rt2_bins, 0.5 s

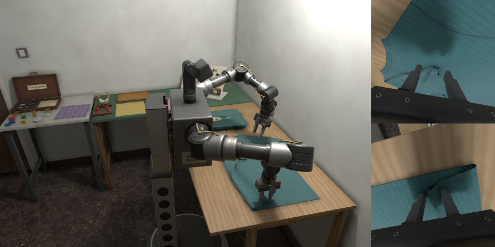R 396 -230 24, 0 0 -100, -99 -10 0, 36. L 509 270 101, -26 -3 -96, 35 -93 -7, 50. Base. Camera -64 -1235 1044, 6 87 -48, 100 -9 -4

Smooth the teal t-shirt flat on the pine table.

0 128 128 126 128 128 128 196 128 128 128 128 128 128 140 128 128 128
